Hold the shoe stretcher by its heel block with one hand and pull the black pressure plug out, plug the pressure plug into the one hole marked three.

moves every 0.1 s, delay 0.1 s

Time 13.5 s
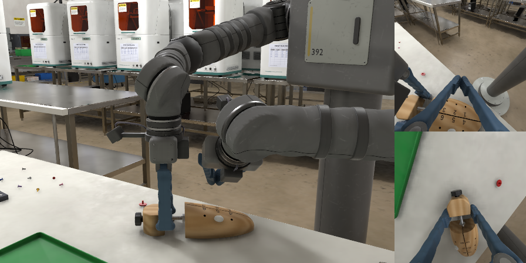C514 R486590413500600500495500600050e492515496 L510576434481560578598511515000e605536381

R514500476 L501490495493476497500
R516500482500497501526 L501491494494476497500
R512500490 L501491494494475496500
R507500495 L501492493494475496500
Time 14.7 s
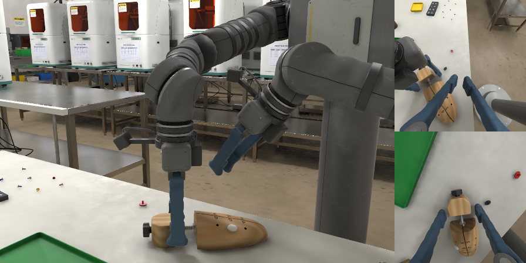C514 R491590404499600500490500599076e500514487 L512568427447579532560508579015e621535376

R499463504500505498500 L505494489497475493500
R499465507500510496460 L506494489498476493500
R499473507500516494460 L506495489498476492500
R499480508500520493460 L506495489498476492500e482483497
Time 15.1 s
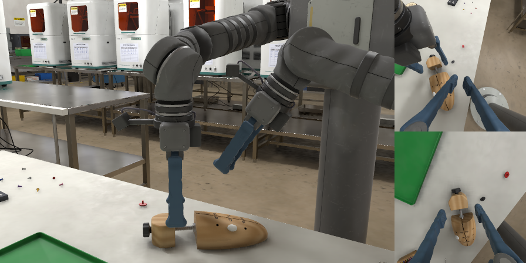C514 R491580405501600499494501600076e497509489 L513566424447584515538507592015e619532375

R499485507500523492460 L506495489499476491500e480477495
R499488508499524492470 L507496488499476491500e480472493
R499490508499524492500 L508496487500476491500e481469493
R499493509498524492500 L508496487500476492500e482469494
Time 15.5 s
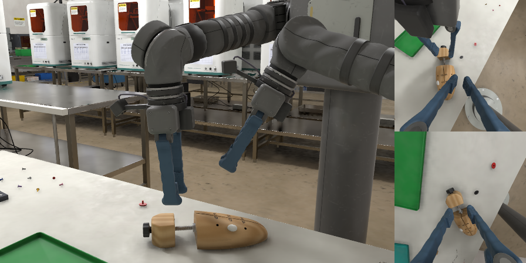C514 R491574408508600498517501598036e494508492 L515565421453588501513506599015e613526374

R499494508498524492500 L508496487501476492500e483469495
R498497509497524493500 L508497487502476492500e484470496
R498498509497524493500 L509497487502476492500e485470497
R498500509496524493500 L509498487503476492500e487471497
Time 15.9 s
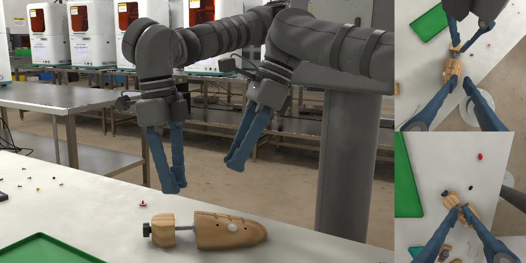C514 R490572410515599492543500590014e490511498 L518564416462592491487505599015e608517372

R498501509496524493500 L509498486503476492500e489473498
R498503509495524493500 L510498486504476492500e491475498
R498504509495524494500 L510498485504476492500e493477498
R498506509494524494500e496531530 L510498485504476493500e495483499
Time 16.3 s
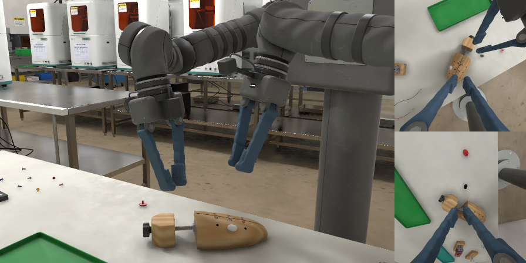C514 R490572413519597483565500576014e486517506 L521563412473595485462503592015e604508371

R498506509494524495500 L509498485505476493500
R498508508494525495500 L510499486505476494500
R498508508493525496500 L510499485506476494500
R497510508493524496500 L511500485506476494500
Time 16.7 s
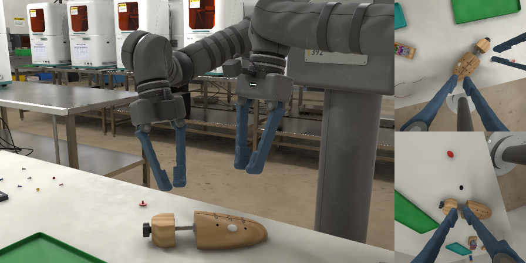C514 R489574416519594472583500556014e485527516 L524562407484598485439502579015e603504371

R498511507493524497500 L510500484506476495500
R497512507493524497500 L510500484506476496500
R498512506492524497500 L511501484507476496500
R497512506492524498500 L511501484507476496500
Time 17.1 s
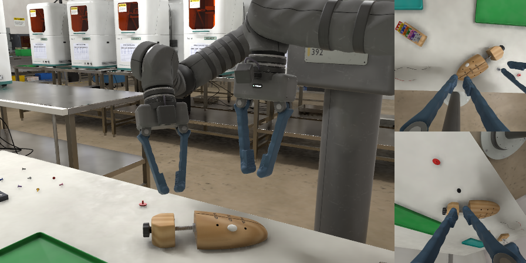C514 R488578418513591461595500532014e487536525 L527562403493599488421502561015e604505370

R498514505493521499500 L511501483507476497500
R499516505494517499500 L511501483507476497500
R499513504496511500500 L511501483507477498500
R500508502498506500500 L510502485507479498500
